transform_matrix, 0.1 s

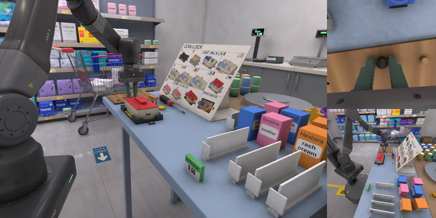R 352 432 21, 0 0 -100, -94 -34 0, 22. Base. Camera 370 -440 266, 14 93 -33, 99 -14 3
matrix: 0.335 -0.942 -0.002 0.352 -0.942 -0.335 -0.002 0.432 0.001 0.003 -1.000 0.021; gripper: 0.022
base: 0.000 0.000 0.000

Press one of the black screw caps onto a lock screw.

gripper: 0.000
